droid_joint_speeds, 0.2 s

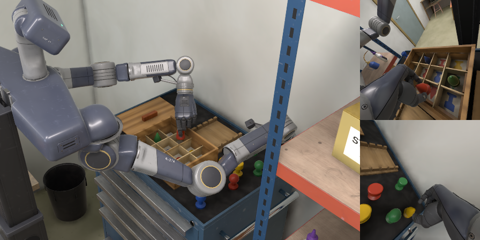R joints 38 71 -52 41 73 -67 -40, 685 -337 79, 1 2 -100, 86 51 2, 18, tips 15 24 125, 15 70 125, 6 44 74, -10 40 66, -21 39 60. L joints 2 75 -65 44 97 -96 -89, 516 -32 85, 1 2 -100, 64 76 2, 14, tips 15 -27 125, 15 -67 126, 6 -45 64, -10 -41 58, -22 -41 52. Torso joints 686. Base. Camera -350 -1043 1090, 53 62 -58, 76 -65 0

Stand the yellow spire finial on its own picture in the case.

[-0.03, 0.01, -0.01, -0.06, -0.02, 0.02, -0.03, 0.81, 0.000, 0.000, 0.000, 0.000, 0.000, 0.000, 0.000, 0.000, 0.000, 0.000, 0.000, 0.000, 0.000, 0.000, 0.000, 0.00, 0.01, -0.02, -0.01, 0.02, 0.01, -0.01, 1.00, 0.000, 0.000, 0.000, 0.000, 0.000, 0.000, 0.000, 0.000, 0.000, 0.000, 0.000, 0.000, 0.000, 0.000, 0.000, -0.001, 0.000, 0.000, 0.00]
